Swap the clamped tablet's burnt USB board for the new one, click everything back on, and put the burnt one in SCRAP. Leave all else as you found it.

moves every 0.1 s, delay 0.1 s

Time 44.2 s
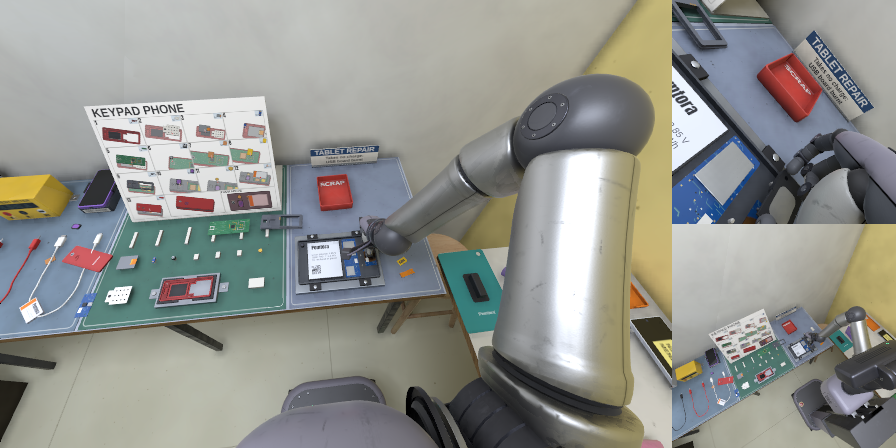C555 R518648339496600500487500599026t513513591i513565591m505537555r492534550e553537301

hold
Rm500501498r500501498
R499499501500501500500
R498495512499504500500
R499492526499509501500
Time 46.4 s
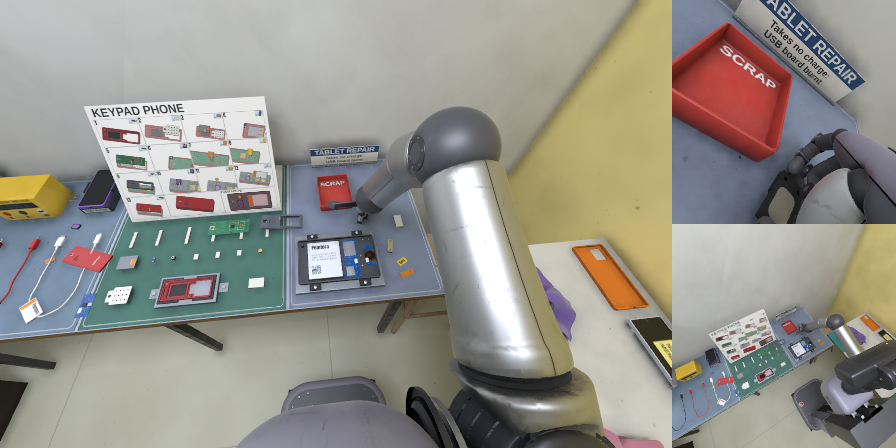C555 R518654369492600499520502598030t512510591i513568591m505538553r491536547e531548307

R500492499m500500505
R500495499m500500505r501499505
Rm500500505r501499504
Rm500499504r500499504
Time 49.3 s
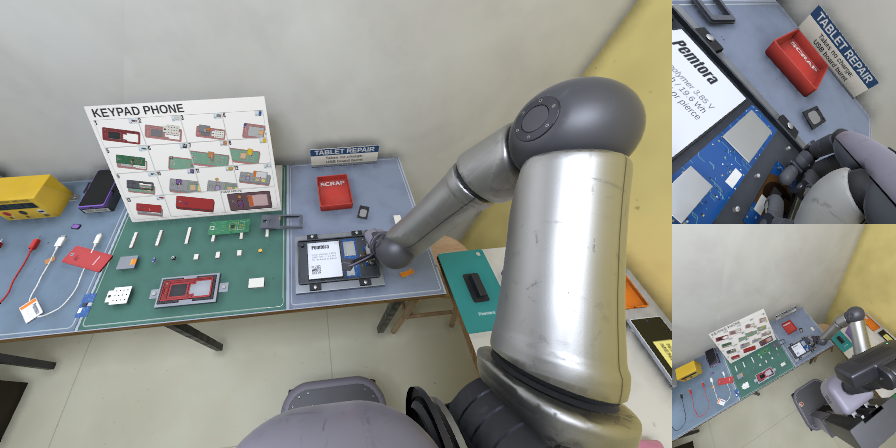C555 R521652332497600495494505600005t515527590i515552591m505537562r492534556e552539302

hold
hold
Ri500501501
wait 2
Rt500505500i500496501
hold
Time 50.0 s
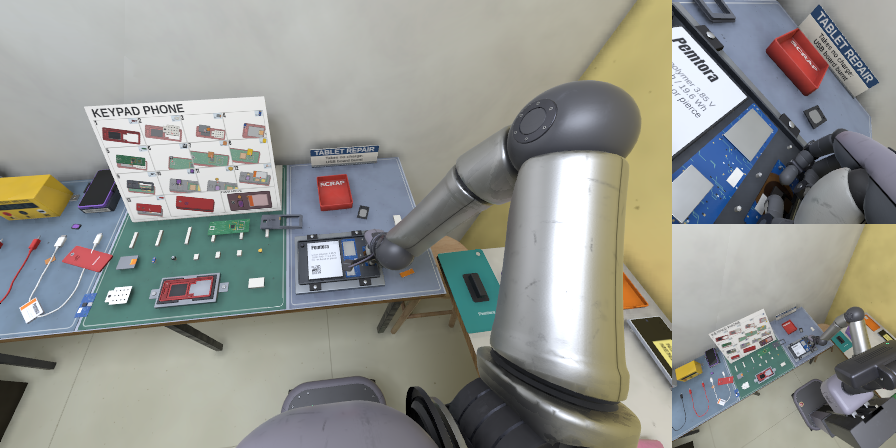C555 R521652332497600495494505600005t515527590i515552591m505537562r492534556e552539302

R499501499i500496500
Rt500498500i500495500
Ri500495500
Rt500500499i500499500
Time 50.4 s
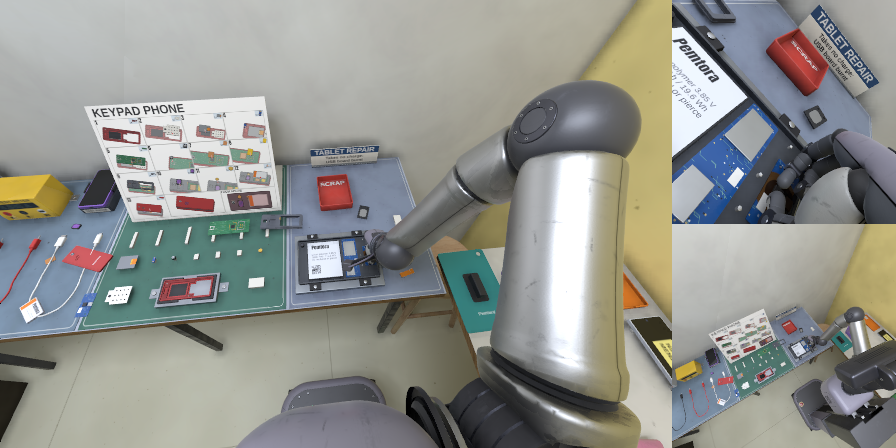C555 R521652332497600495494505600000t514529591i516547591m505537562r492534556e552539302

Rt500505498i500500499m500500499r500500499
Ri500500499m500500497r500500498
Rt501506498i501498499r500500497
Ri501496499m500500497
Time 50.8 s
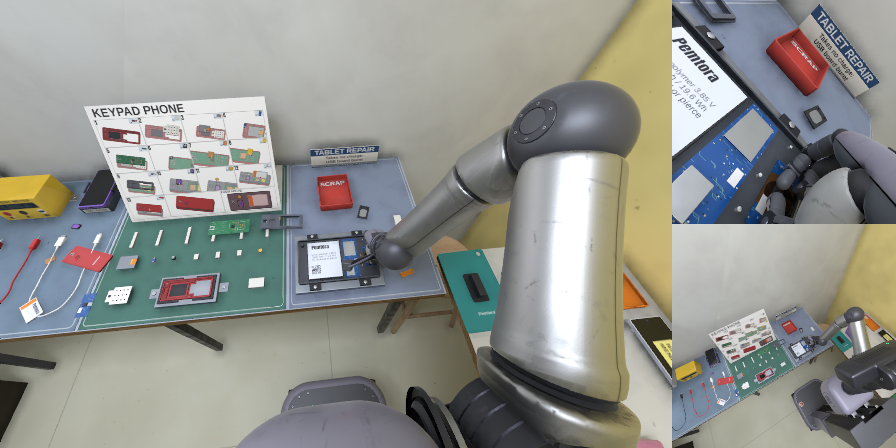C555 R521652332497600495494505600000t514529590i516547591m505537560r492534554e552539302

Ri501495498m500500497r500500498
Rt501506498r500500498
hold
Rt501508497i501494497m500500497r500500498
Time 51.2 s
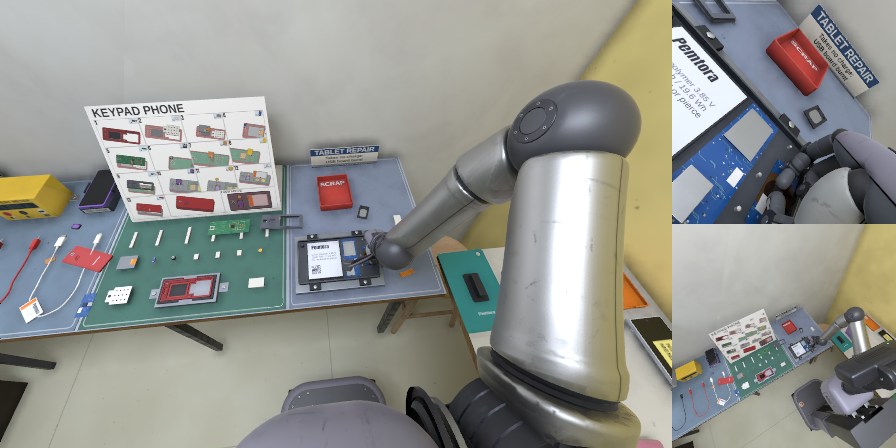C555 R521652332497600495494505600000t515529590i516547591m505537557r492534551e552539302

hold
Rr500500498e511505500
Rm500501498r500501498e522510500
Re531515499
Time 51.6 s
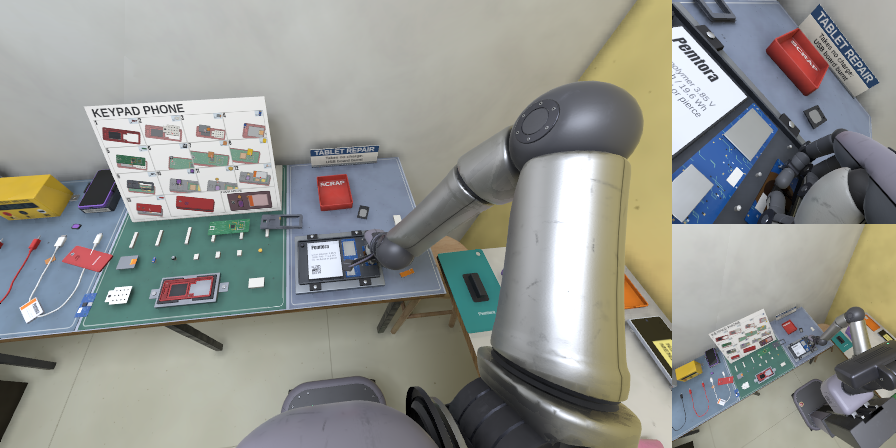C555 R521652332497600495494505600000t515530590i517547591m505537554r492534549e555540302

Re531517498
R499499499m500500499r500501499
R499497499
R499493500
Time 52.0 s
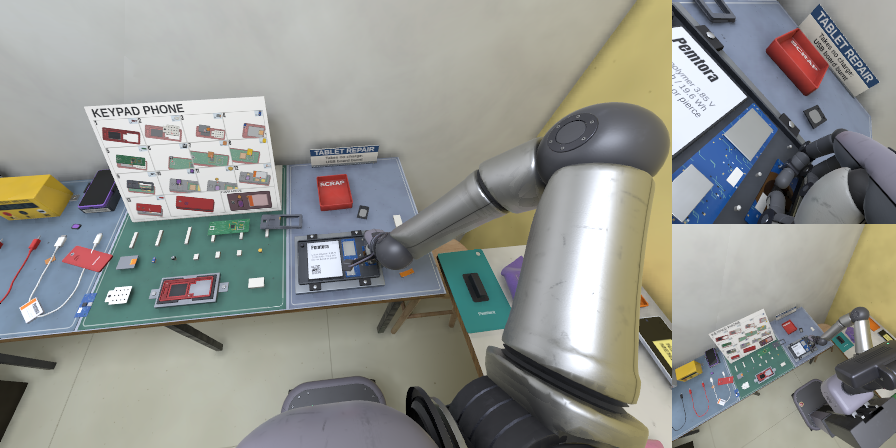C555 R521652332497600494494505600000t515530591i517547592m505538553r492535548e562544301

R498489501
R496481507500501500500
R492476517
R486474535500503500500e475479497
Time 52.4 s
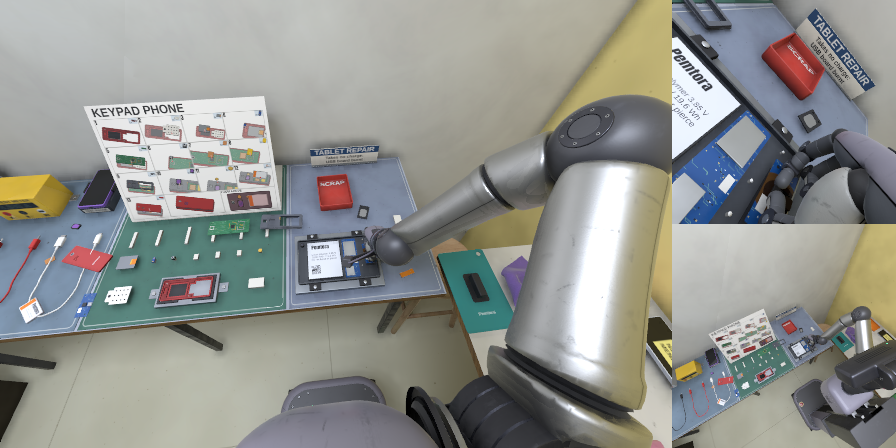C555 R520647334497600494495505600000t515530591i517547592m505538553r492536547e561539300

R479478550500503500500e462485502
R474484561500504500500e450493508
R471490566500503500500
R471495567500503500500
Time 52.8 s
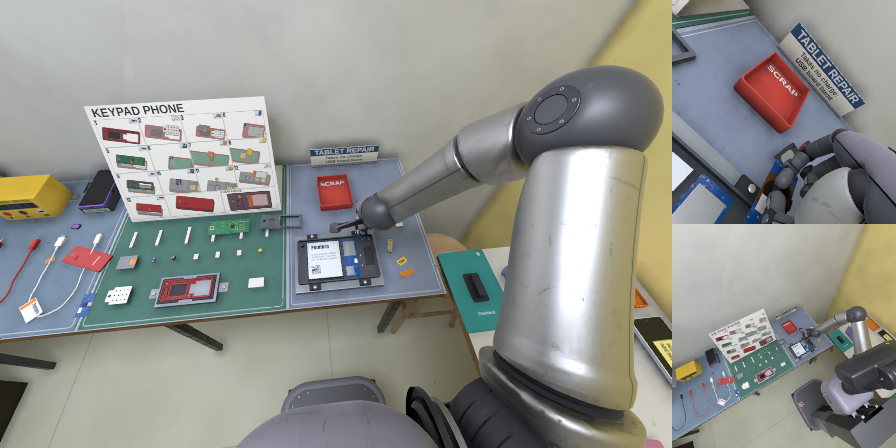C555 R513642352497600494499506600000t515530591i517547592m505538553r492536547e546535301

R470498568501503500500e444522513
R469502568502503500500e471539519
R471507565502503501500
R480515552501504501500
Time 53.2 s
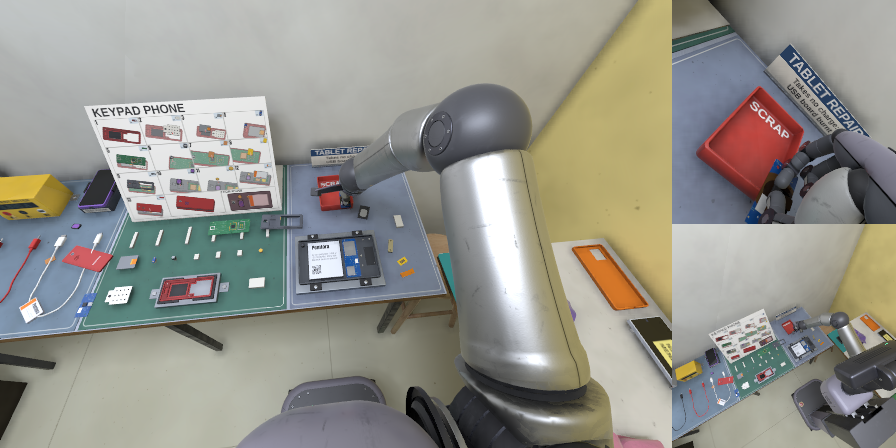C555 R503642375497600495502505600000t515530591i517547592m505538553r492536547e533546307

R488520536
R494516518
R497509507
R500502501500501500500
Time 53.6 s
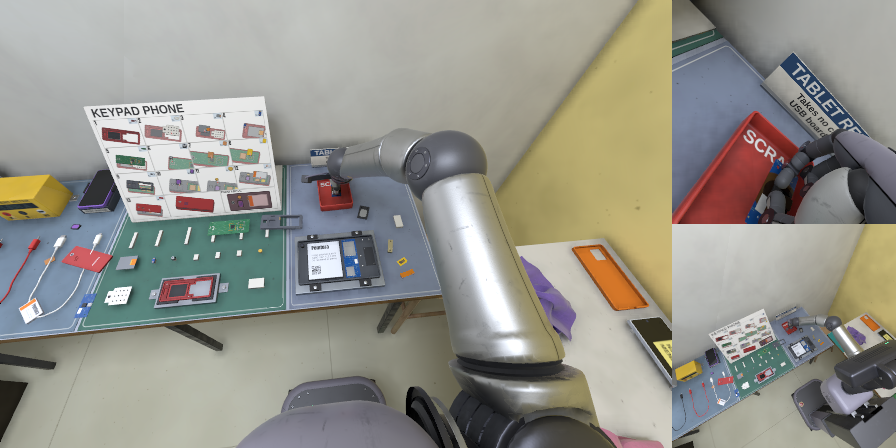C555 R500647384496600495504505600000t515530591i517547592m505538553r492536547e533558310

hold
hold
hold
R500509499501503504500
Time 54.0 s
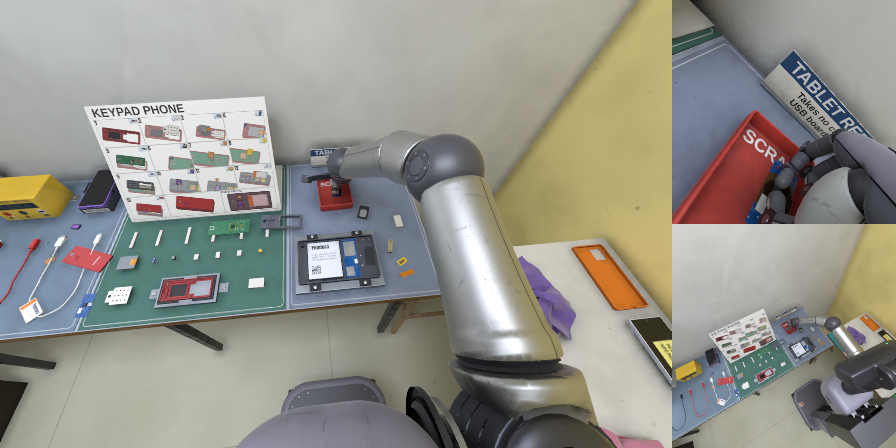C555 R500648384496600495505505600000t515530591i517547592m505538553r492536547e533559311

R500517499501505507500
R501521498
R500517499500503504500t502507496i500493496r500501499
R500511499
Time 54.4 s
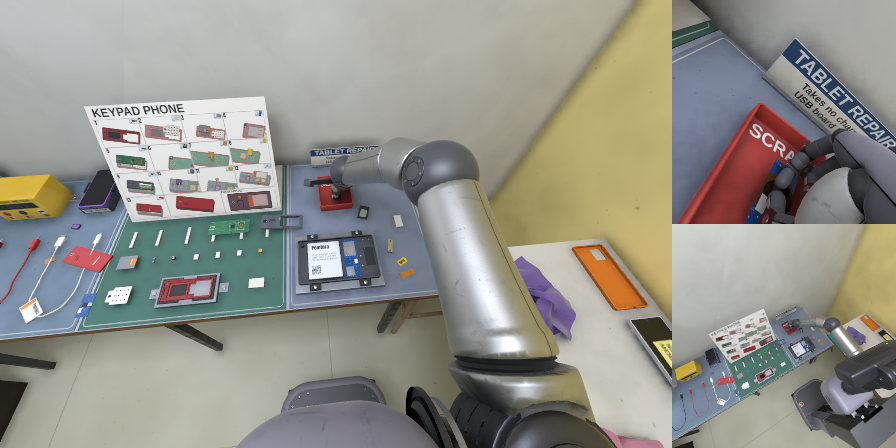C555 R500653384490599496509505599000t515530591i516547592m505538553r492536547e532562311

R499507499
hold
R500501499
hold
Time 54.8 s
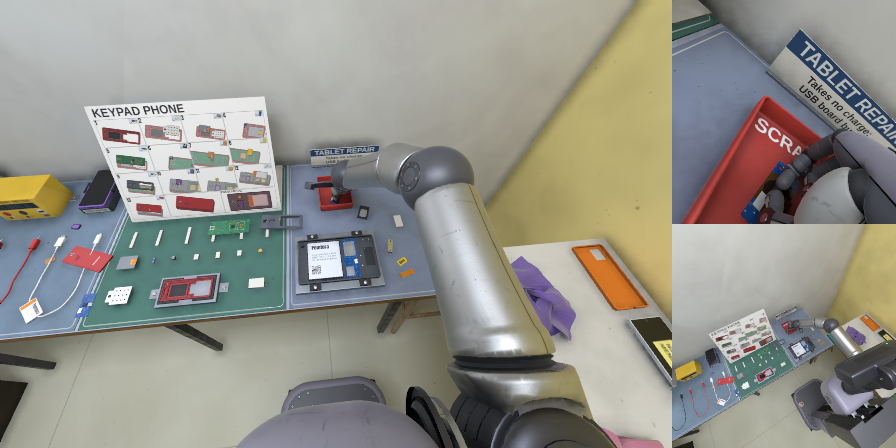C555 R500655384489599496509505599000t516529591i515547591m505538553r492537547e532564311

hold
Rt500504498i500497498
R500499499t499500500i500499500
Rt500498500i500502500
R500497499t500497500i500503500
R499492499t500496500i499505500
R499485499i499505500m500499504r500499504
R499476498502501501500t499498500m500500505r500497505
R499467497504502502500m500500505r500498505e497469493
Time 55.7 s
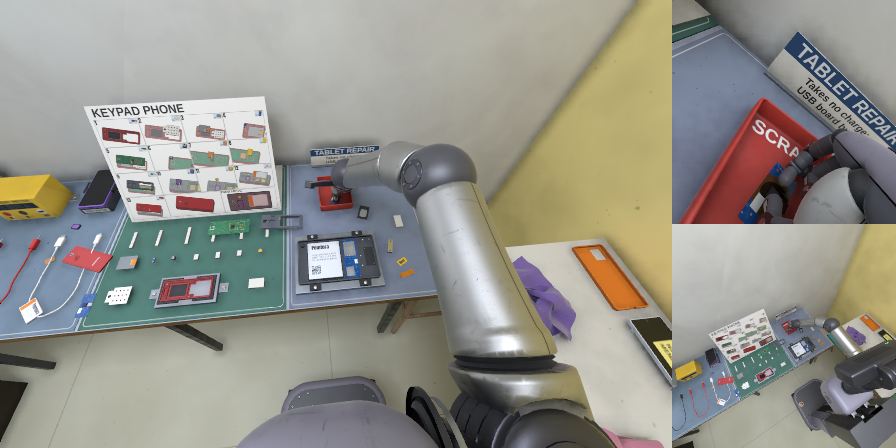C555 R500653384489599496509505599007t516526591i515552591m505537555r492536549e533561311

R499462491507505503500m500500505r500499505e484455486
R499459483509507505500m500500504e478448480
R501460474510510506500m500500504r500500503e489448479
R501464463511511507500m500500502e512455481
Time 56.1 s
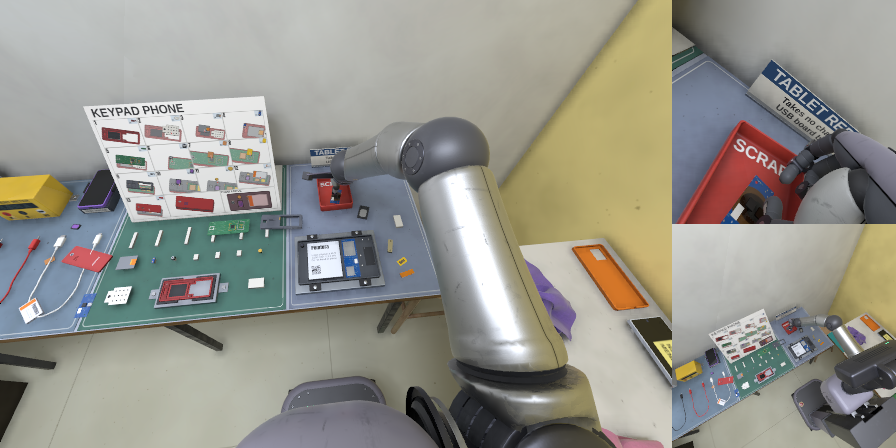C555 R500640382485599505515497599008t515525591i515554591m505537561r492534554e528545306

R499468455513512508500
R497472446515512509500
R494477440516512510500
R493484435516512510500
